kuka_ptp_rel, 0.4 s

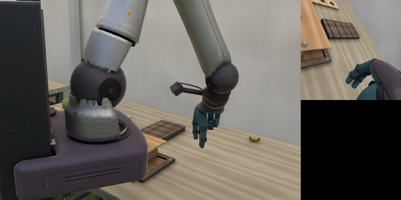R joints -12 24 -20 132 76 45 -141, 370 81 149, 0 0 -100, 36 93 -1, 38, tips 15 20 124, 24 73 126, 6 73 126, -10 40 66, -22 39 60. Torso joints 736. Base. Camera -82 -627 515, 37 88 -29, 93 -37 3

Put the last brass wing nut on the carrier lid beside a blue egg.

PTP_REL {A1 -3.50, A2 10.68, A3 4.36, A4 -14.87, A5 4.08, A6 -4.09, A7 9.74}
GRIP(27.7)
SET_thumb({thumb_x 0.1, thumb_y 3.9, thumb_z 0.1})
SET_index({index_x 0.0, index_y -4.1, index_z -0.5})
SET_middle({middle_x 0.0, middle_y -3.6, middle_z 0.0})
